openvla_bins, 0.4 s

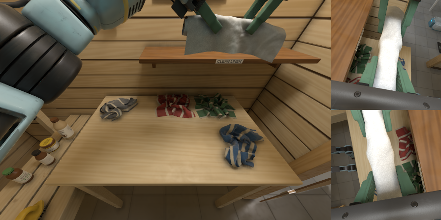R 220 -224 297, -43 67 60, 0 -67 74, 39. L 129 -226 297, 77 48 42, -1 67 -74, 31. Base. Head 0 42. Camera 1263, 0 -74 -67

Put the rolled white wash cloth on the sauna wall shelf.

128 128 128 128 128 128 81 128 128 128 128 128 128 64 132 124 128 128 128
